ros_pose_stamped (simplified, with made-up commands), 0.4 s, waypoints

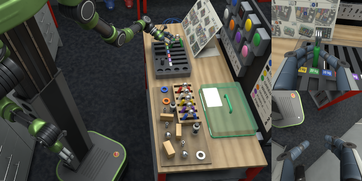R 170 -224 958, 35 -2 -94, 94 -4 35, 40, tips 0 -29 145, 12 28 146, -12 28 146. L 318 807 963, 69 48 -54, 55 -83 -4, 10, tips 0 13 145, 12 -14 147, -12 -14 146. Base. Camera 757 -470 2077, -33 54 -78, 89 46 -6
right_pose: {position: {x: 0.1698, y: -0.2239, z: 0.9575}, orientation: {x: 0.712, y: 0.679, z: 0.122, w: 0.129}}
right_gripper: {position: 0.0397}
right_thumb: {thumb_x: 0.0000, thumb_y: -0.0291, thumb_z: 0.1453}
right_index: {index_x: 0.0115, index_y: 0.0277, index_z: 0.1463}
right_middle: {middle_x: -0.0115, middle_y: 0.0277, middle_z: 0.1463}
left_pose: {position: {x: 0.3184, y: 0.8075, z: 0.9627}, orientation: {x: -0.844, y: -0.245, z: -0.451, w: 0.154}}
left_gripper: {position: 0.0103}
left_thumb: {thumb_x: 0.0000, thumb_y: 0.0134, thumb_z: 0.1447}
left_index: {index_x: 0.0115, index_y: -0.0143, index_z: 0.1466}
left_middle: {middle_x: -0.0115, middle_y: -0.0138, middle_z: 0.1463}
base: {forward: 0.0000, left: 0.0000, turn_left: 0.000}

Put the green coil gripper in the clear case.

right_pose: {position: {x: 0.1697, y: -0.2238, z: 0.9576}, orientation: {x: 0.712, y: 0.679, z: 0.122, w: 0.129}}
right_gripper: {position: 0.0398}
right_thumb: {thumb_x: 0.0000, thumb_y: -0.0289, thumb_z: 0.1449}
right_index: {index_x: 0.0115, index_y: 0.0280, index_z: 0.1464}
right_middle: {middle_x: -0.0115, middle_y: 0.0280, middle_z: 0.1464}
left_pose: {position: {x: 0.3181, y: 0.8070, z: 0.9511}, orientation: {x: -0.844, y: -0.245, z: -0.452, w: 0.155}}
left_gripper: {position: 0.0000}
left_thumb: {thumb_x: 0.0000, thumb_y: -0.0047, thumb_z: 0.1366}
left_index: {index_x: 0.0115, index_y: 0.0036, index_z: 0.1386}
left_middle: {middle_x: -0.0115, middle_y: 0.0023, middle_z: 0.1392}
base: {forward: 0.0000, left: -0.0001, turn_left: 0.000}
